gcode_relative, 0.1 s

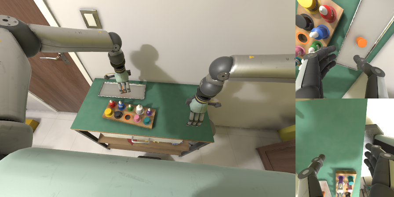R 415 -205 941, -1 0 -100, -100 0 1, 105, tips 0 -62 145, 23 60 147, 0 60 147, -23 60 147. L 582 197 925, 0 -2 -100, 95 31 -1, 45, tips 0 32 145, 23 -31 147, 0 -31 147, -23 -31 147. Base. Head 5 56. Camera 127 6 1493, 55 5 -83, 9 -100 0

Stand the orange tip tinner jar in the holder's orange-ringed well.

T1 G91 G1 X0.0 Y0.0 Z0.0 A0.0 B0.0 C0.0 S105.6
T2 G91 G1 X10.4 Y9.1 Z-5.5 A0.0 B-0.1 C0.2 S47.0
